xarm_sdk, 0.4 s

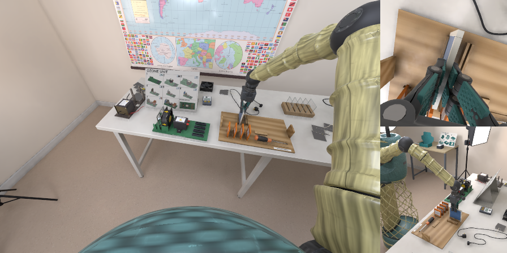R 874 -406 120, 0 0 -100, -26 -97 0, 7. Camera 132 -5 732, 70 -4 -72, -5 -100 0
arm.set_servo_cartesian([873.7, -405.7, 119.8, -180.0, -0.2, -15.2])
arm.set_gripper_position(54)

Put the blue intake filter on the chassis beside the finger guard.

arm.set_servo_cartesian([873.2, -402.2, 191.1, -180.1, -0.2, -15.2])
arm.set_gripper_position(0)
